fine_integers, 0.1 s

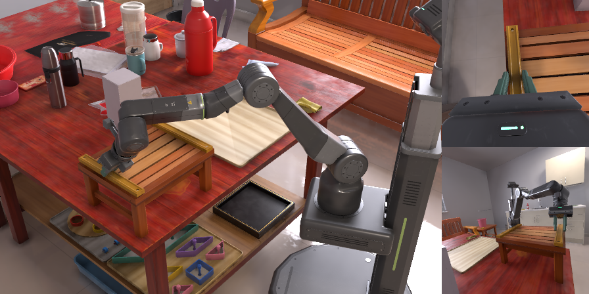R 726 326 195, 54 -25 -80, -42 -91 0, 29. Base. Camera 22 1509 1201, 24 -79 -57, -96 -28 -1
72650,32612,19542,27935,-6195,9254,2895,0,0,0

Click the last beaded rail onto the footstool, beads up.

72693,32539,19005,27926,-6193,9258,1795,1,12,2
